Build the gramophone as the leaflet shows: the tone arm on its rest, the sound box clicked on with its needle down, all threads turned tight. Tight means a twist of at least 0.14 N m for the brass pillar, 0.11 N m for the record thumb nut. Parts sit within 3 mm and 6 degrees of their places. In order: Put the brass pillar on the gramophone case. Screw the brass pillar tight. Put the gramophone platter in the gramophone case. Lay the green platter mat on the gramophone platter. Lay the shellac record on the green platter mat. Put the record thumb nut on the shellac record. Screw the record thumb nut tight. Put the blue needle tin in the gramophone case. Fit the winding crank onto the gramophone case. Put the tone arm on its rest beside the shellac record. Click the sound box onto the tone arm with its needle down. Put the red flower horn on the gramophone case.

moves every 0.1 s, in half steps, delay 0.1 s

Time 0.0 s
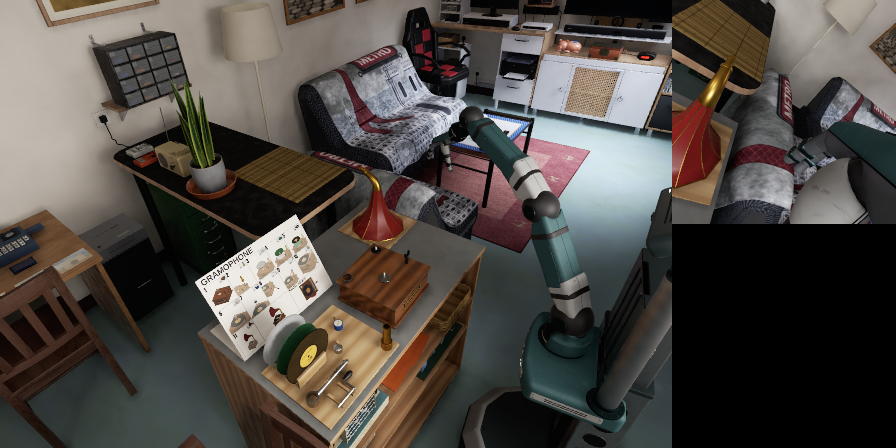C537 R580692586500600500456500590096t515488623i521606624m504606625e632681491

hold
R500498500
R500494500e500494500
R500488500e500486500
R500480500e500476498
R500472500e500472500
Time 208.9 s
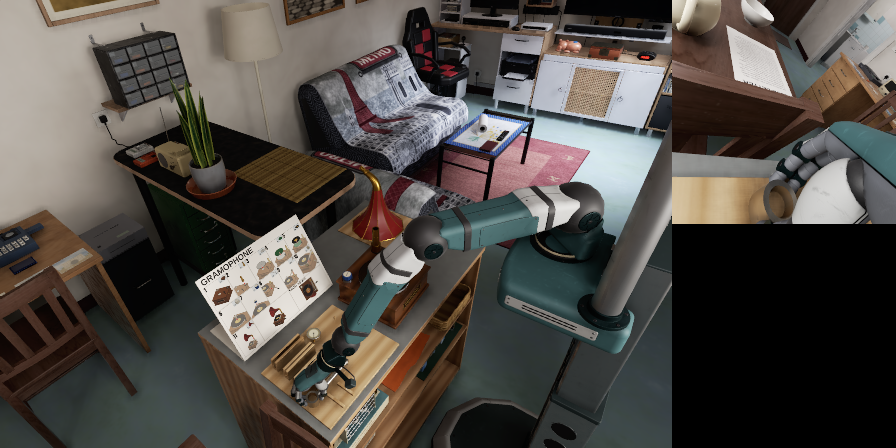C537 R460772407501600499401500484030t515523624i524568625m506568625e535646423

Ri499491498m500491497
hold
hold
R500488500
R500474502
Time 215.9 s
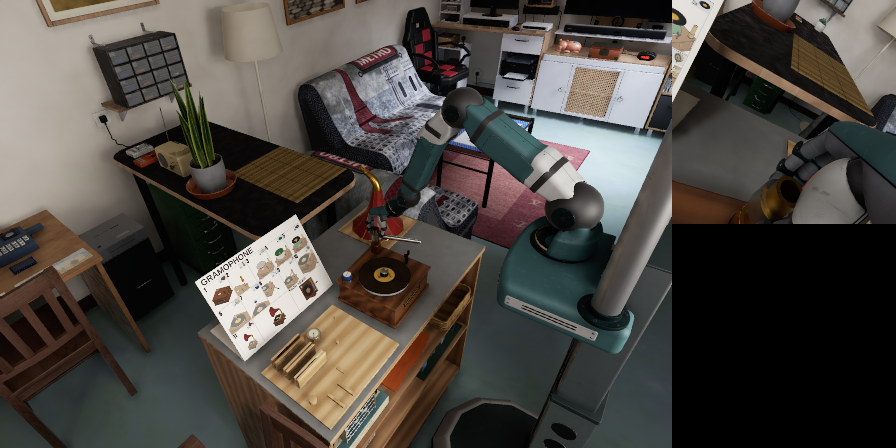C537 R517734538485599492449500586031t515522624i524568625m507568625e568603492

R508502501490534525500t500511498i499495499
R508502499490532529500
R508502499493532531500
R508502499493530531500
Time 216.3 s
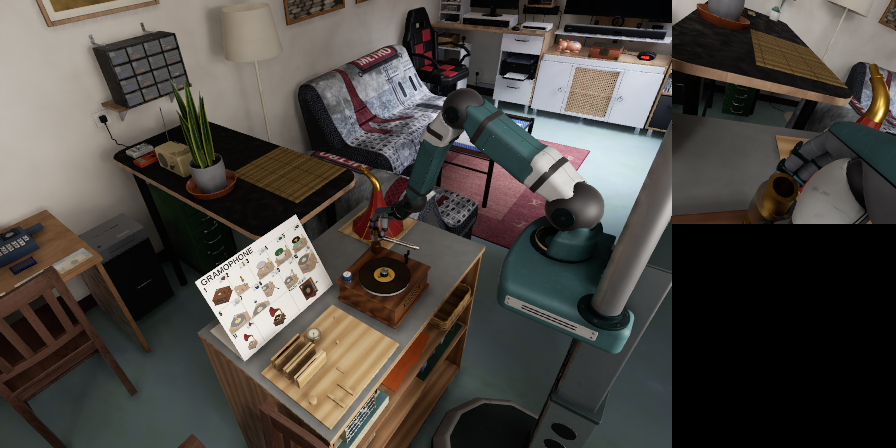C537 R517734538465593490472499596031t515522624i524569625m507568625e568604494

R506504500494528531500
R506504498494522527500m499496499
R504502498496516520500t502511498
hold
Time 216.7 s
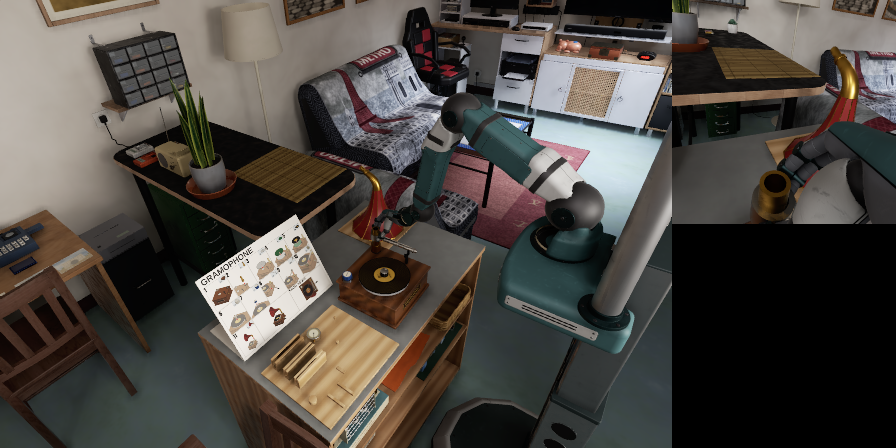C537 R518734538444583495491500600031t514522624i523569625m507568625e568607495

R500500500500504504500
hold
hold
R500502500500504506500
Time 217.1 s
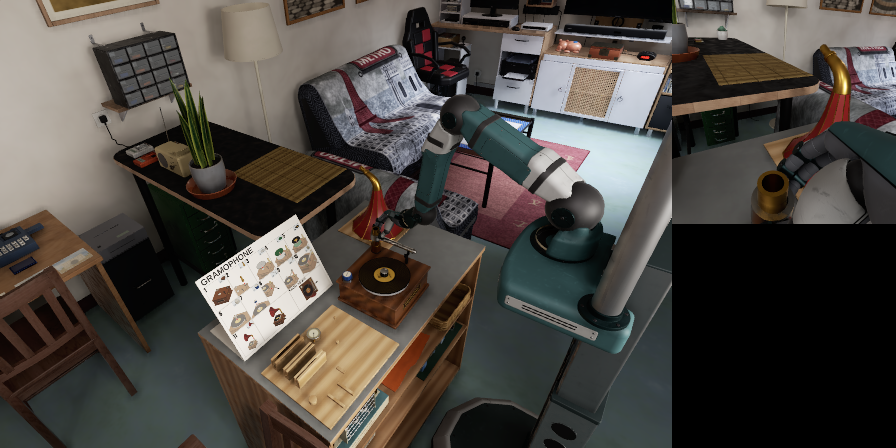C537 R518734538440580497495500600031t513522624i523569625m506568625e567608496

R500502498499508512500
R500502498499508512500
R500504500499506508500
R500506500500502504500t504511498
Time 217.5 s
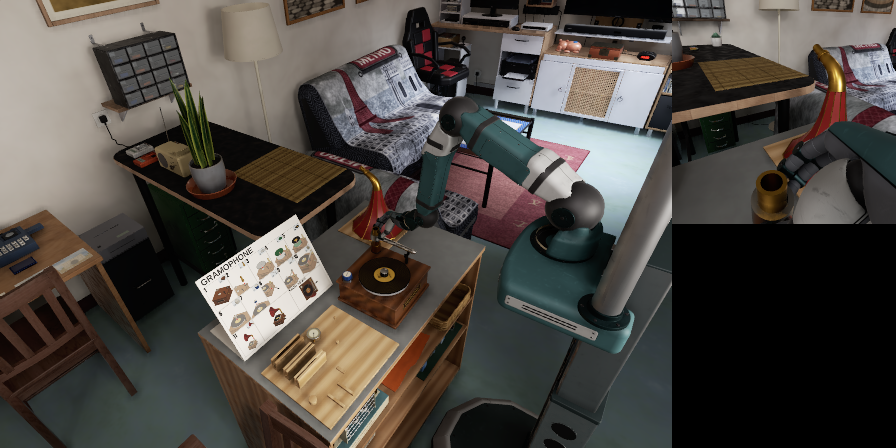C537 R518734538435576499498500600031t513522624i523569625m506568625e567610496

R498512500
R498518500
R498522500
R498520500
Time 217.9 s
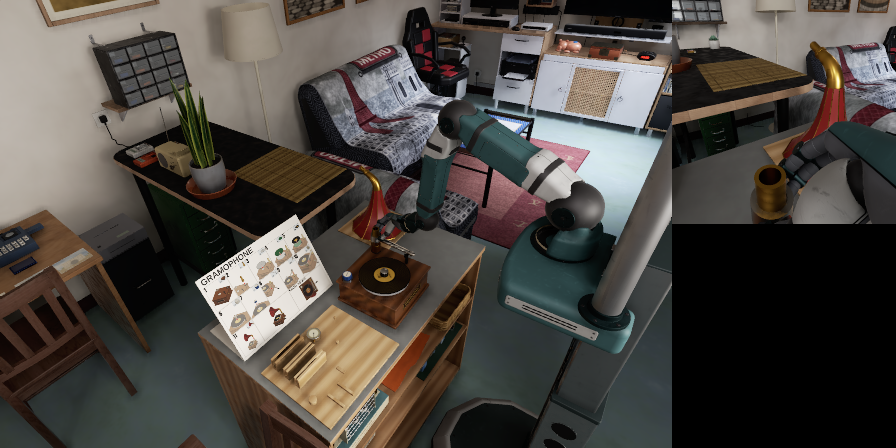C537 R518736538434575500499500600031t514522624i523569625m506568625e566612497

R498518500
R498514500
R498510500t502508499i500496499m500497499
Rt501503500i500499500m500499500
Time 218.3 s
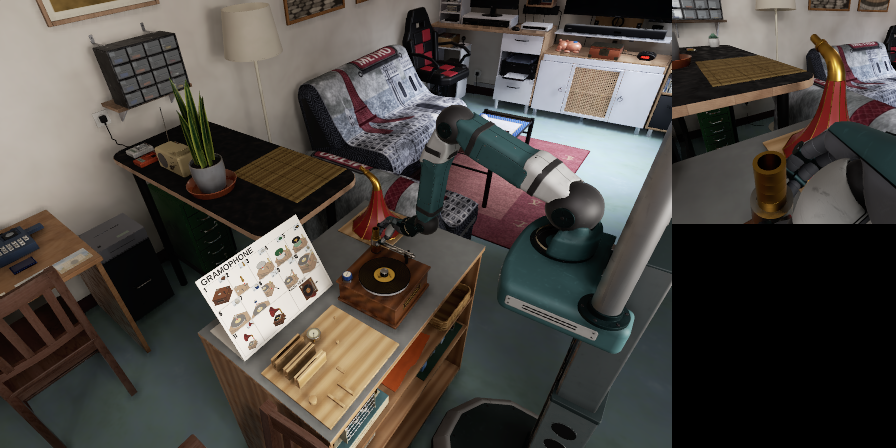C537 R518740538434575500499500600031t514522624i523569625m506568625e566616498

Rt500499500i500501500m500501500
Rt500497500i500503500m500503500
Rt500495500i500505500m500505500
Rt501490500i500510500m500512500
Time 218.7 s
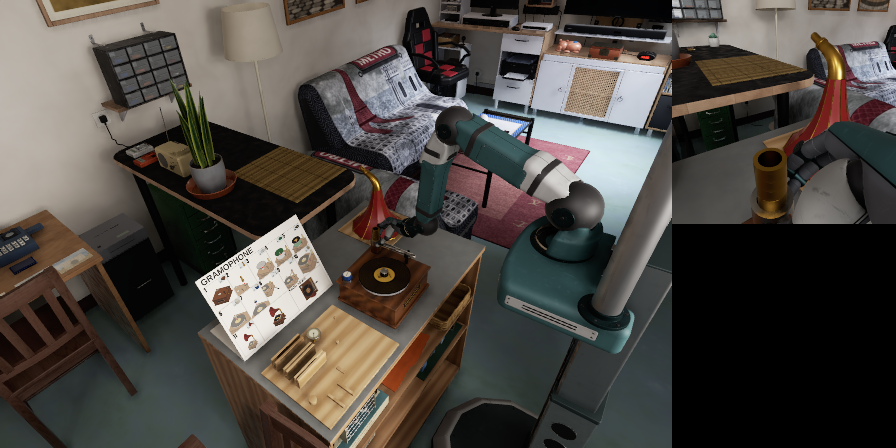C537 R518740538434575500499500600036t514520624i524571625m506570625e565616498

Rt501493500m500510500
Rt501497500m500506500
hold
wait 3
R502492500
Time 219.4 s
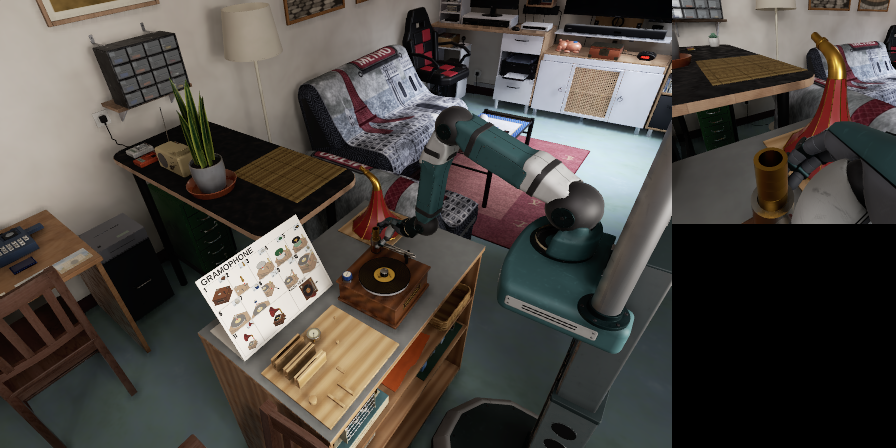C537 R518740538434575500499500600052t515513624i524580626m506580625e565616498

R500480500
R500458500
R500442500
R500434500
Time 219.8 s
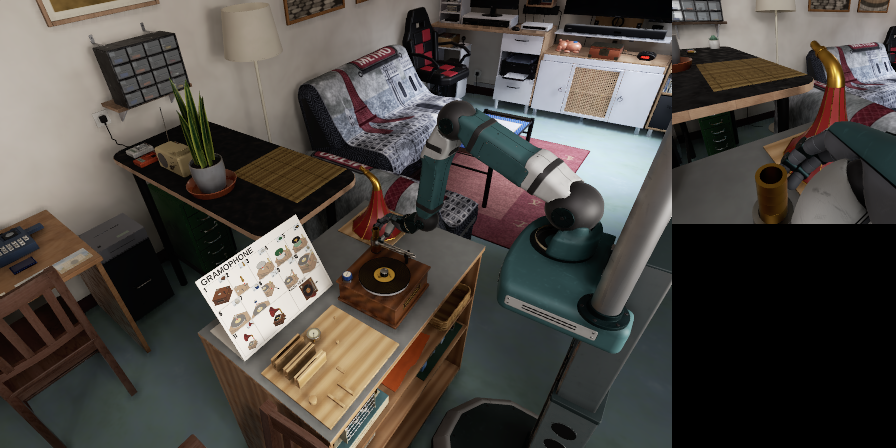C537 R518734538434575500499500600052t515513624i524580626m506580625e566612497

R500436500
R500450500
R500470498
R498486500
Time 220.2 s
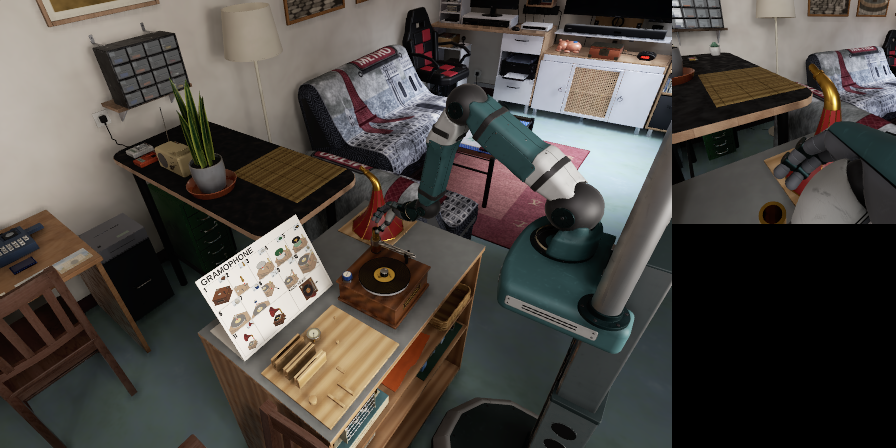C537 R518723538434575500499500600052t515513624i524580626m506580625e570601493

hold
hold
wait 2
Rt500497501i500504501m500495498
Rt500490501i497512501m499482489
